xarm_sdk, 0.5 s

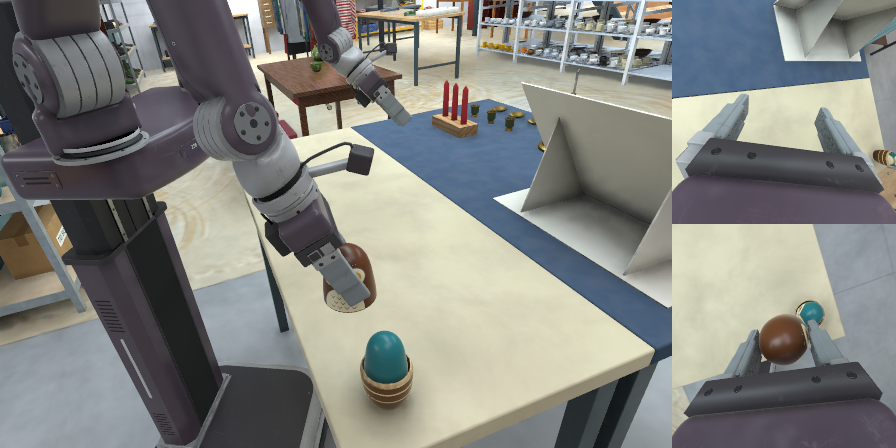R 428 -298 173, 40 15 -91, 33 -94 -1, 64. L 479 256 195, 66 -15 -73, 11 -95 30, 94. Base. Camera 509 -697 487, -19 84 -51, 98 16 -10
right.set_servo_cartesian([428.3, -298.1, 173.1, -179.2, -25.1, 19.1])
right.set_gripper_position(578)
left.set_servo_cartesian([479.2, 256.1, 195.4, 157.7, -37.7, 21.0])
left.set_gripper_position(850)
base.move(0.0, 0.0, 0.0)

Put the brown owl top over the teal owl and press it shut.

right.set_servo_cartesian([428.8, -348.4, 157.7, -179.7, -25.0, 12.9])
right.set_gripper_position(489)
left.set_servo_cartesian([479.4, 255.8, 195.4, 157.8, -37.7, 21.0])
base.move(0.1, 0.1, 0.0)
